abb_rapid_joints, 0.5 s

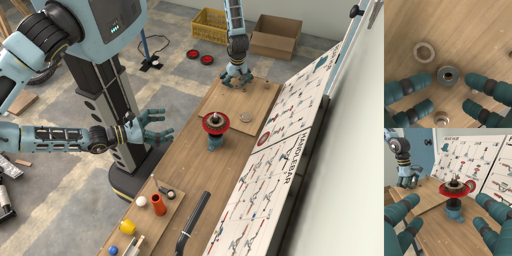R joints -41 66 -23 125 29 23 88, 314 -135 176, 63 75 -18, 77 -64 -1, 70, tips 19 -43 131, 19 43 131, -19 43 131, -19 -43 131. L joints 74 55 -122 97 -110 47 -88, 392 294 11, 0 0 -100, -77 -64 -1, 34, tips 19 25 110, 19 -25 110, -19 -25 109, -19 25 110. Torso joints 821. Base. Camera 706 -572 905, -33 51 -80, 88 48 -7
T_ROB_R: MoveAbsJ [-40.8,66.0,-23.2,124.9,29.3,22.6,88.1], vmax, fine, tool0;
T_ROB_R: g_MoveTo 70.2;
T_ROB_R: Set_thumb [18.6,-43.4,130.9];
T_ROB_R: Set_index [18.6,43.0,130.7];
T_ROB_R: Set_middle [-18.6,43.2,131.3];
T_ROB_R: Set_ring [-18.6,-43.1,131.2];
T_ROB_L: MoveAbsJ [73.9,55.0,-122.3,96.5,-109.5,46.9,-88.0], vmax, fine, tool0;
T_ROB_L: g_MoveTo 34.3;
T_ROB_L: Set_thumb [18.8,25.3,109.6];
T_ROB_L: Set_index [18.6,-25.2,109.6];
T_ROB_L: Set_middle [-18.6,-24.8,109.3];
T_ROB_L: Set_ring [-18.6,25.2,109.8];
Set_torso [821.2];
Set_base [0.0,0.0,0.0];

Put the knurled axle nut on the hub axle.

T_ROB_R: MoveAbsJ [-40.7,66.0,-23.2,124.9,29.3,22.6,88.1], vmax, fine, tool0;
T_ROB_R: Set_thumb [18.6,-43.3,130.9];
T_ROB_R: Set_index [18.6,43.4,130.9];
T_ROB_R: Set_middle [-18.6,44.4,131.1];
T_ROB_R: Set_ring [-18.6,-43.4,131.2];
T_ROB_L: MoveAbsJ [73.9,54.9,-122.3,96.5,-109.5,46.9,-88.0], vmax, fine, tool0;
T_ROB_L: g_MoveTo 13.8;
T_ROB_L: Set_thumb [18.8,15.1,107.7];
T_ROB_L: Set_index [18.6,-14.1,107.1];
T_ROB_L: Set_middle [-18.6,-13.0,106.8];
T_ROB_L: Set_ring [-18.6,13.3,107.2];
Set_base [0.0,-0.1,0.0];
